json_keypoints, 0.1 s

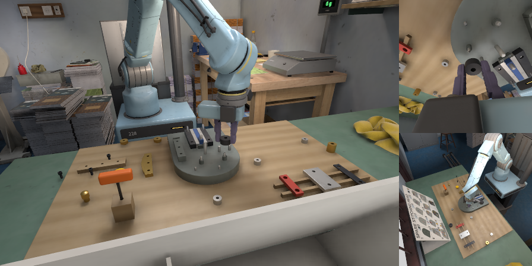R 563 221 92, 1 0 -100, -55 -84 0, 26. Camera 1021 46 349, -88 19 -44, 23 97 -4
{"arm": {"points": [561.6, 221.4, 212.4, 575.2, 240.5, 92.5, 549.9, 202.2, 92.3]}}

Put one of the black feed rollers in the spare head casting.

{"arm": {"points": [540.9, 214.3, 203.4, 547.3, 221.9, 83.4, 534.3, 206.0, 83.4]}}
